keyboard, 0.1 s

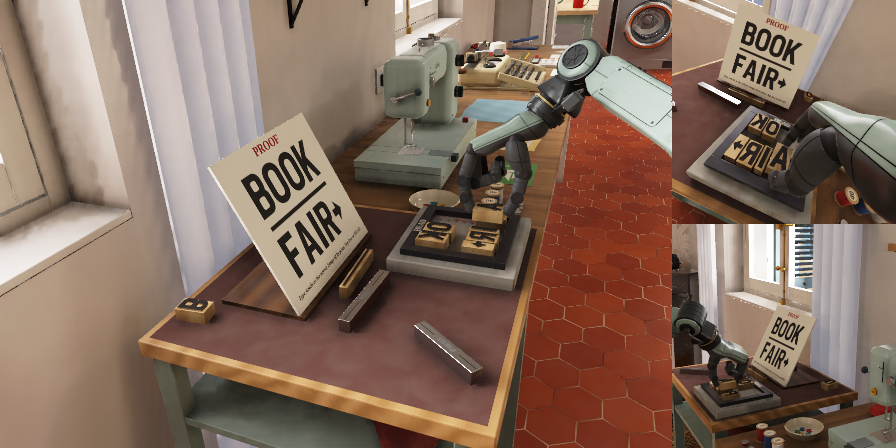R 237 404 863, -11 96 -27, -91 0 40, 28, tips 20 24 148, 19 87 149, 8 54 76, -14 52 68. Base. Camera 484, -3 44 90, 100 6 0

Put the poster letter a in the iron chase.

> a1 k1 l1 x15
